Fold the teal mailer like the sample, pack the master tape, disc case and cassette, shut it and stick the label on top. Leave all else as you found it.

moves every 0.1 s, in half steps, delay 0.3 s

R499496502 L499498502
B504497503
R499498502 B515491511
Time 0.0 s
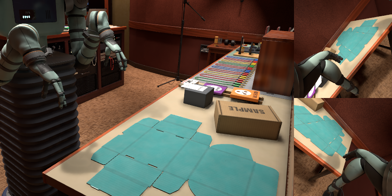C521 R432573425500600500580500439080t513490603i518589604m503590605e361572466 L470565504500600500420500561080t513510603i518411604m503410605e422574559

B529484520
B539478527
B543475531
B541476529
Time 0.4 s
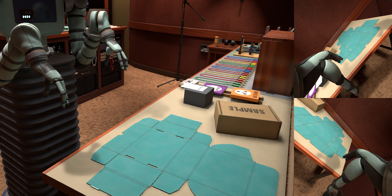C521 R437572423500600499581499442080t513490603i518589604m503590605e366572458 L473564503501600499418501558080t513510603i518411604m503410605e424573554

B533481523
B520488515
hold
hold
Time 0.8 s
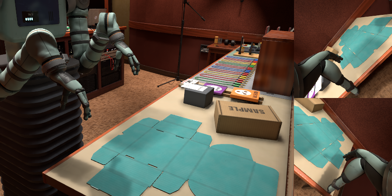C521 R457574406499600501586501449080t513490603i518589604m503590605e380572440 L486566488500600501414499551080t513510603i518411604m503410605e430574540

hold
hold
hold
hold
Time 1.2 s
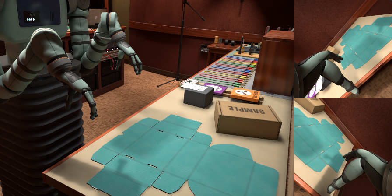C521 R457572409500600499587500450080t513490603i518589604m503590605e381572439 L485564491500600500413500550080t513510603i518411604m503410605e430574539

hold
hold
hold
hold
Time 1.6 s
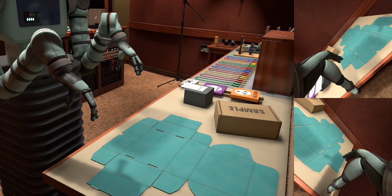C521 R458574406500600500587501450080t513490603i518589604m503590605e382572438 L486565489500600501413499550080t513510603i518411604m503410605e431573538

R500500500e497502490 L500500500
R501512498e488510466 L501512498e525514520
R500528500e479524446 L500528500e542530535
R499540502e478534440 L499540502e545540537
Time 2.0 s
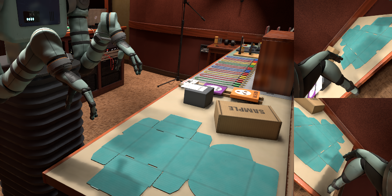C521 R458573407500600500587500450080t513490603i518589604m503590605e382572438 L485565490500600500413500550080t513510603i518411604m503410605e431574539

R499548502e483540459 L499548502e547542541
R497548500e490542474 L499548502e545538540
R497540500502500501500e498542483 L498542503e537538524
R499538502e503544492 L498540503e535536520
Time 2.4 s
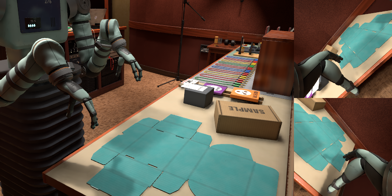C521 R458581407499600500587500450080t513490603i518589604m503590605e378576428 L486573490500600501413500550080t513510603i518411604m503410605e438579545

R499538502e504546498 L499538502499500502500e537536518
R499536502e503546500 L499536502e535534514
R499532502498500499500e506546499 L497532500e522538502
R499522502e512546501 L497522500e503546480
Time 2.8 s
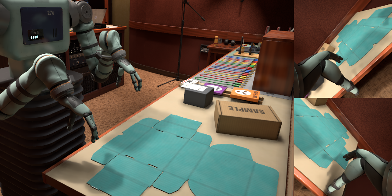C521 R458591407499600501587501450080t513490603i518589604m503590605e376586424 L486583490500600501413500550080t513510603i518411604m503410605e447588553

Re513530503 L499508502e496532476
R497496500 Le499510489
L497496500501500498500
L496498502
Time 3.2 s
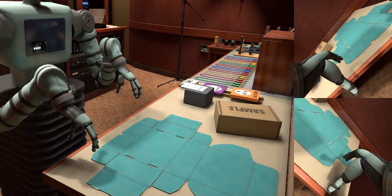C521 R458598407500600500587500450080t513490603i518589604m503590605e379598425 L486590490499600500413499550080t513510603i518411604m503410605e451598551

hold
R500500500 L502500501
R514494485500496503500 L521498496502504501500
R533488467498490506500 L547496491504510501500
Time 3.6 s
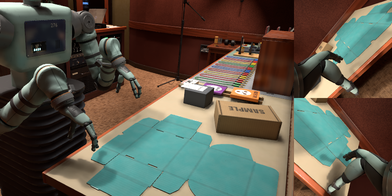C521 R458598407500600500587500450080t513490603i518589604m503590605e379597425 L485589490500600501413500550080t513510603i518411604m503410605e451598551

R555480449497482510500 L581496484509514502500
R571474431497476513500 L607496479512518504500
R580472420498474516500 L620494476512522504500
R582470417498474516500 L622492476512522501500
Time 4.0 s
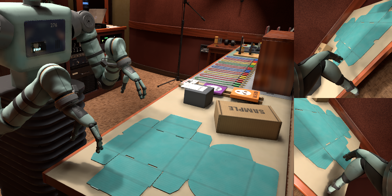C521 R464596400495600499590504457080t513490603i518589604m503590605e387593418 L496589488499600505417497555080t513510603i518411604m503410605e460594550

R580478420496474515500 L621490477512522501500
R577494423496476512500 L621490477512524501500
R559518437498486506500 L621498477510522500500
R537538458497494500500 L618510478510520500500
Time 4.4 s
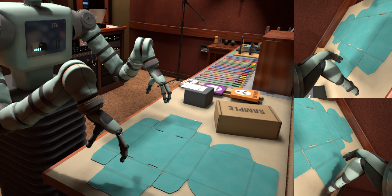C521 R483591382482598495595516475080t513490603i518589604m503590605e405576405 L523589483497599515427487568080t513510603i518411604m503410605e479581547

R520538477 L599530483507512498500
R510528487 L575548487502506497500
R502514494 L549544492
L528530496
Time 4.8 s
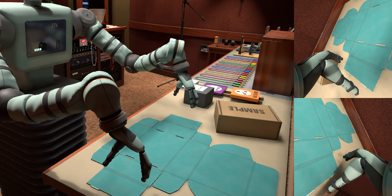C521 R492597373479597493596520482080t513490603i518589604m503590605e412568402 L546590478497597523437480575080t513510603i518411604m503410605e488570540

L511514499
L500504500
R499498502
hold
